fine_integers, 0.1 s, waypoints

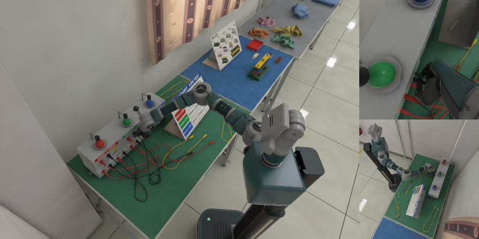R 651 -343 126, 62 21 -75, -46 -68 -57, 0, tips 16 36 105, 19 56 108, 7 45 63, -10 43 56, -22 41 51. Base. Camera 403 466 1249, 0 -65 -76, -100 -5 5
65126,-34330,12576,-24146,9152,-7478,0,1577,3644,10535,1853,5645,10773,662,4489,6270,-996,4330,5592,-2153,4146,5078,0,0,0

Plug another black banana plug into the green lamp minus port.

65751,-34844,12714,-24113,9138,-7548,26,2126,5663,9343,2287,3643,9326,660,4490,6259,-1065,4217,5635,-2113,4146,5068,4,-3,-1
